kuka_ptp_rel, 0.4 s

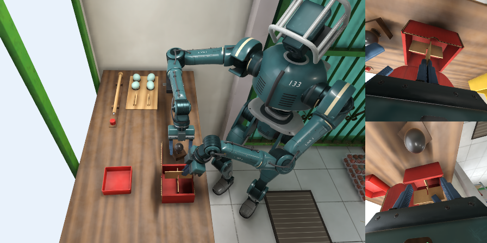R joints 80 51 -89 104 78 -60 8, 513 -167 948, 29 30 -91, -72 69 -1, 70. L joints 55 -6 -46 68 34 -85 5, 571 -86 940, 31 -30 -90, 69 73 -1, 2. Torso joints 429. Base. Camera 1012 258 1878, -51 -43 -74, -69 72 5

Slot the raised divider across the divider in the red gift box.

L: PTP_REL {A1 -2.36, A2 0.11, A3 -0.99, A4 -1.93, A5 -1.11, A6 3.76, A7 -0.88}
L: GRIP(0.0)
